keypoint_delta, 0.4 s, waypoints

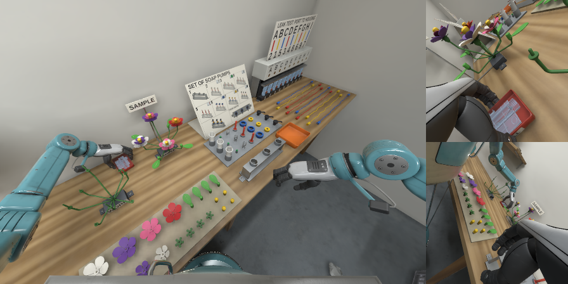R 237 423 200, -6 99 9, -96 -9 27, 40, tips 15 20 124, 21 74 125, 4 74 125. L -432 567 384, -2 100 2, -72 0 -69, 60, tips 15 -9 125, 21 -83 125, 4 -84 125. Base. Head 0 48. Camera 585, 0 74 67, 100 0 0

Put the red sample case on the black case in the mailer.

R500500500496500501504500499t500500500i500500500m500500500 L500451500511500511490500491t502470495i500520497m500510498 B500500500 E500499
